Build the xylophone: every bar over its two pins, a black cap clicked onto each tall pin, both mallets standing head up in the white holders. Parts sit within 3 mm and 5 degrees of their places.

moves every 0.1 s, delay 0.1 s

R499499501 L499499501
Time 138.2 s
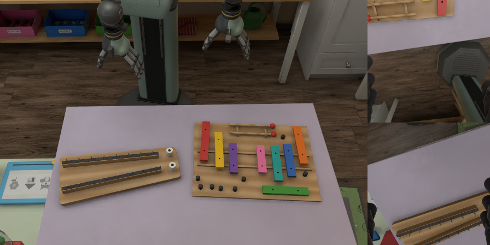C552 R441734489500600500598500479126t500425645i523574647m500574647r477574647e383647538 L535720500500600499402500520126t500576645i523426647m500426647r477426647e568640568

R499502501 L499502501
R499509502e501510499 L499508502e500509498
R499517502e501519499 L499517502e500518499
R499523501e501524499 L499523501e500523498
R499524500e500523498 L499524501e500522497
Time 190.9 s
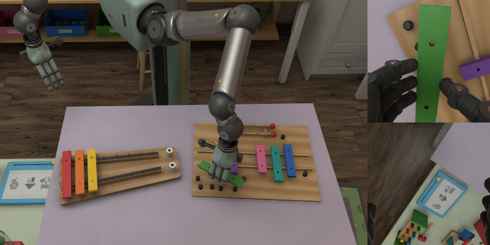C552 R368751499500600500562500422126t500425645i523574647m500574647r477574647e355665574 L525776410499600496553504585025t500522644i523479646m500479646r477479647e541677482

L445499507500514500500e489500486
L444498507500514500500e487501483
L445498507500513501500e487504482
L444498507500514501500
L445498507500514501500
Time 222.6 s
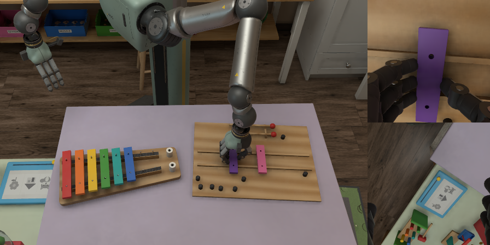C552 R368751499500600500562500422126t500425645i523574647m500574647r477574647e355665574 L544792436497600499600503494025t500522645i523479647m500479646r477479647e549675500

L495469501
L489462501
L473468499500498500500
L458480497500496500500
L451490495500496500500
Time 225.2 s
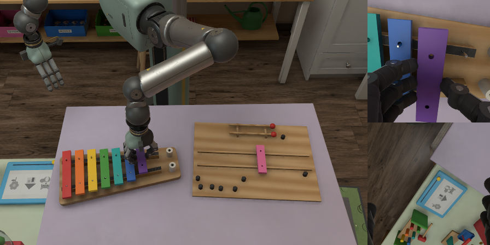C552 R368751499500600500562500422126t500425645i523574647m500574647r477574647e355665574 L460779427496600498598504518025t500522645i523479647m500479646r477480647e525683462

L501504501
L500505501499500500500
L500505502
L500505502
L501504501
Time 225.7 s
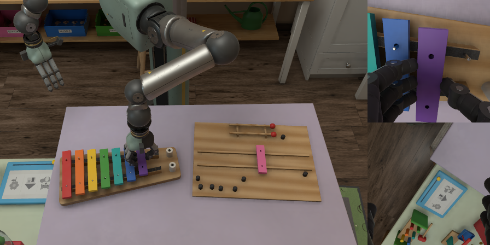C552 R368751499500600500562500422126t500425645i523574647m500574647r477574647e355665574 L460782427495600497598505518025t500522645i523479647m500479646r477480647e526685462

L501504501
L500504501
L500504502
L500503502
hold
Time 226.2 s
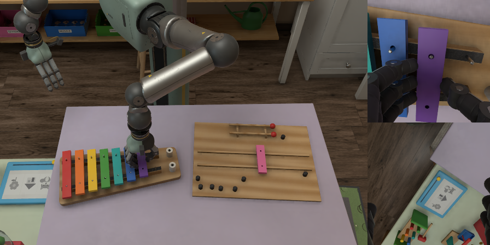C552 R368751499500600500562500422126t500425645i523574647m500574647r477574647e355665574 L460785427495600497598505518025t500522645i523479647m500479646r477480647e525686461

hold
Lt500488496
Lt500494498i500503499m500504499r500503499
L501498501t500501500i500499500m500500501r500500501
Lm500499500r500499500
L500497501i500499500
Lt500501500i500499500m500499499r500499499
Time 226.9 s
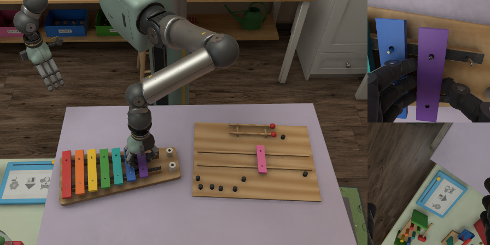C552 R368751499500600500562500422126t500425645i523574647m500574647r477574647e355665574 L460784427495600497598505518028t500524645i523478647m500478647r477478647e525686461

L501497501i500498500m500498500r500498500
L501496501t500505500i500496500m500495500r500495500
L501494502t500504500i500496500m500496500r500496500
L501487502r500496500
L504480502
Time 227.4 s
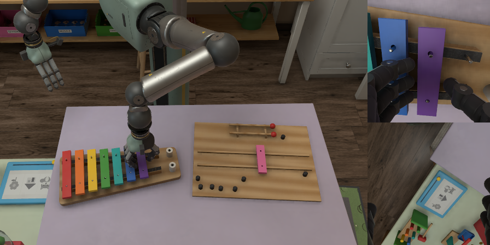C552 R368751499500600500562500422126t500425645i523574647m500574647r477574647e355665574 L460782427495600497598505518036t500528645i523474647m500474646r477474647e526685462

L520481503500501500500
L538487504500503500500
L550493505500503500500e525486532
L554498505500503499500e521483534
L556500505500503499500e519485534
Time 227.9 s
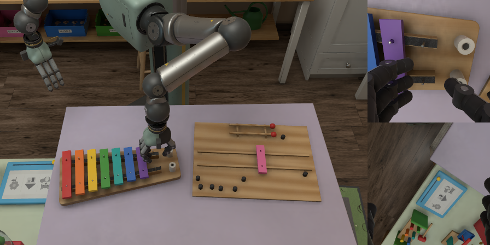C552 R368751499500600500562500422126t500425645i523574647m500574647r477574647e355665574 L481776428495600497599505513037t500528645i523473647m500473646r477473647e537678476

L556501505500504499500e516487532
L557501505500504499500
L556501505500503499500
L556500505500503499500
L556500505500503500500
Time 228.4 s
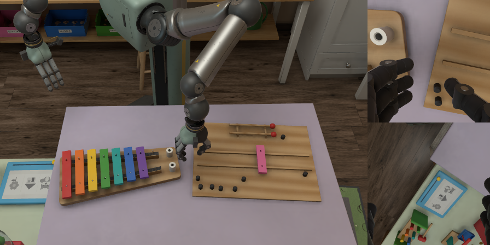C552 R368751499500600500562500422126t500425645i523574647m500574647r477574647e355665574 L514777431496600498600504506037t500528645i523473647m500473646r477473647e544672494

L556500505500504500500
L556500505499504499500
L556501505499503499500
L556501505500503499500
L556500505500504499500
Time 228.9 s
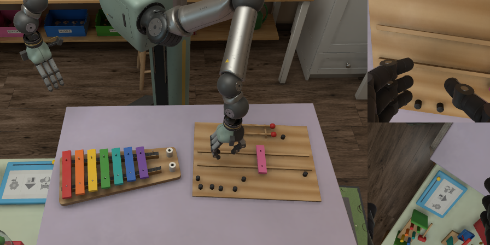C552 R368751499500600500562500422126t500425645i523574647m500574647r477574647e355665574 L542778433496600498600504500037t500528645i523473647m500473646r477473647e547670503

L554500505499504499500
L553501505499503499500
L548503504500503499500
L535507503
L520510502
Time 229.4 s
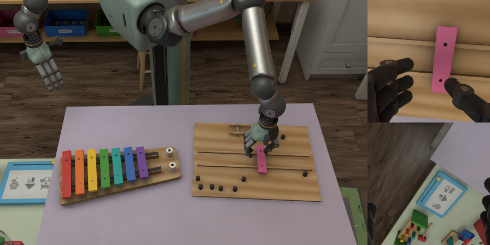C552 R368751499500600500562500422126t500425645i523574647m500574647r477574647e355665574 L568780435497600498600503494037t500528645i523473647m500473646r477473647e548671502

L509506502
L503501502
hold
hold
L499509502t500498500i500502500m500501500r500502500
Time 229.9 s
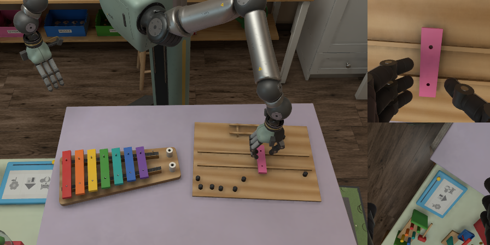C552 R368751499500600500562500422126t500425645i523574647m500574647r477574647e355665574 L570782435498600498600502495037t500528645i523473647m500473646r477473647e548673502

L499518502501499500500r500502499
L499520502t500493499i500504499m500503500r500504499
L500518501t500499500i500501500m500501500r500502500
L500514502r500501500
L500510502r500499500
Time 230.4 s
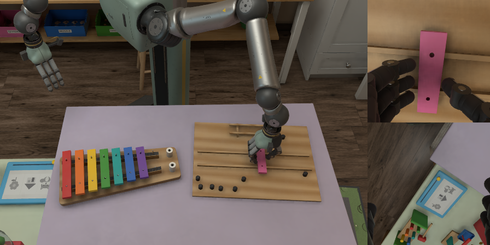C552 R368751499500600500562500422126t500425645i523574647m500574647r477574647e355665574 L570792435497600499600502495033t500526645i523475647m500475646r477476647e551678499

hold
L500501501
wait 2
Lt500499500i500502500m500501500r500501500
L500499501t500495500i500505500m500504500r500504500
hold
Li500505500m500504500r500504500
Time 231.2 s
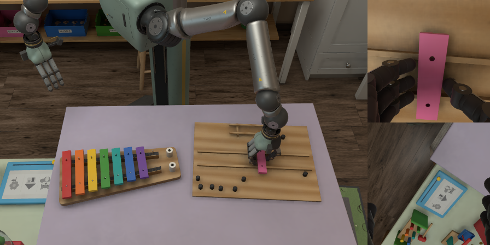C552 R368751499500600500562500422126t500425645i523574647m500574647r477574647e355665574 L570793435497600499600503495028t500524645i523478647m500478646r477477646e551678498

Lt500501500i500502500m500504500r500505500
Lt500497499m500501500r500501500
Lt500492498i500504499m500502499r500502499
Lt500486495i500506498m500504498r500503498
Lt500486495i500507498m500506498r500505498
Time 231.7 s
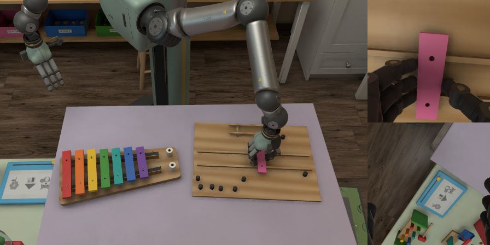C552 R368751499500600500562500422126t500425645i523574647m500574647r477574647e355665574 L570793435497600499600502495026t500522645i523479647m500478646r477478646e551678498

Li500508498m500507498r500507498
Lt500488496
hold
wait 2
L501497501
L501490501
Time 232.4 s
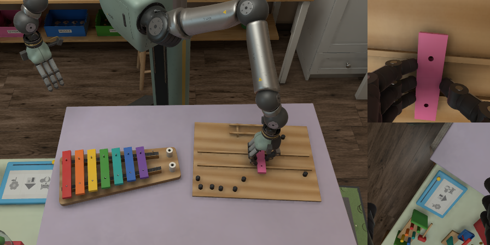C552 R368751499500600500562500422126t500425645i523574647m500574647r477574647e355665574 L570793435497600499600502495025t500522644i523479647m500479646r477478646e551678498

L499480501
L494468501
L486461501500499500500
L471469500500498500500
L456481499500497501500
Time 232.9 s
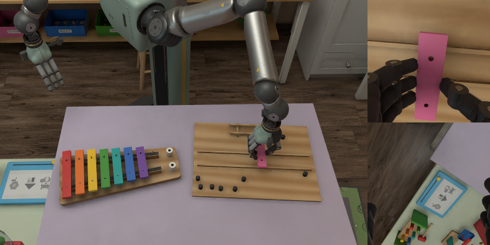C552 R368751499500600500562500422126t500425645i523574647m500574647r477574647e355665574 L563778435498600499600502497025t500522644i523479647m500479646r477478646e547670503

L449492498500497501500
L447497497500496500500
L445498497500496501500
L446498498501496501500
L445498499500496501500
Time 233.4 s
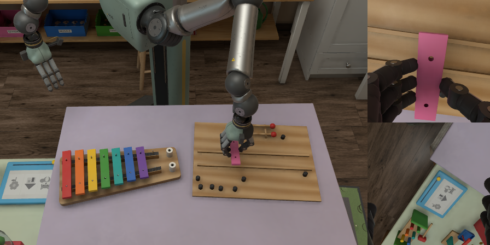C552 R368751499500600500562500422126t500425645i523574647m500574647r477574647e355665574 L537776433497600498600503503025t500522644i523479647m500479646r477478646e546669502

L445498498500496501500
L447498498500497500500
L445499498500497500500
L447498498500496501500
L446498498500496501500
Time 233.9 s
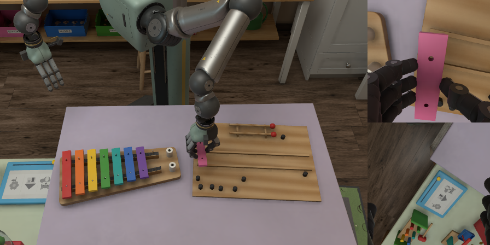C552 R368751499500600500562500422126t500425645i523574647m500574647r477574647e355665574 L504775431497600498599503511025t500522644i523479647m500479646r477478646e543672491

L446498498500496501500
L447499498500497501500
L449499498500497501500
L455500498500497500500
L466504499
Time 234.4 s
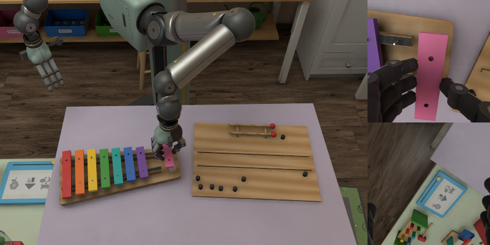C552 R368751499500600500562500422126t500425645i523574647m500574647r477574647e355665574 L479775429496600498599504517025t500522644i523479647m500479646r477478646e535679473

L480508501500499501500e489508484
L491505501499499501500
hold
hold
hold
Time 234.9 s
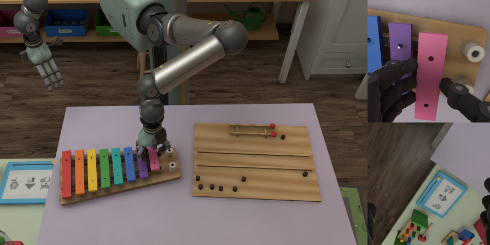C552 R368751499500600500562500422126t500425645i523574647m500574647r477574647e355665574 L471778429496600498598504519025t500522644i523479647m500479646r477478646e532681469

hold
L501501502
L502504502501500501500
L502505502
L501504501
L500504501
